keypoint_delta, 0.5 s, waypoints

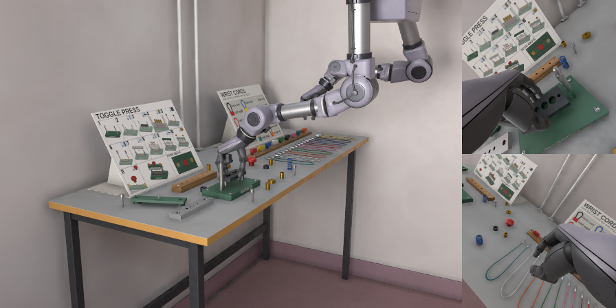R 324 315 2018, -4 99 -13, -97 0 26, 7, tips 15 31 124, 22 62 126, 5 43 74, -11 40 66, -27 37 59. L 3 433 1578, 0 100 0, 86 0 -51, 39, tips 15 -19 124, 23 -73 125, 5 -73 125, -12 -43 56, -28 -40 51. Base. Camera 496, 0 23 97, 100 0 0

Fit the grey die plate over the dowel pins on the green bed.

R500500500495500502504500499t500500500i499499500m500500500r500500499l500500499 L498505501486499506512499490t501480496i499510498m500511497r500500500l500500500
